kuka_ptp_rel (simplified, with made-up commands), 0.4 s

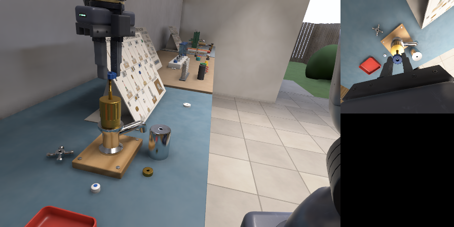R joints 35 28 70 0 82 0, 446 -271 1078, -1 0 -100, -57 -82 1, 26. Torso joints 488. Camera 353 172 1194, -10 -90 -42, -99 6 11

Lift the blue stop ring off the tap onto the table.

PTP_REL {A1 -4.59, A2 -9.00, A3 9.64, A4 0.04, A5 -0.61, A6 4.59}
GRIP(0.0)
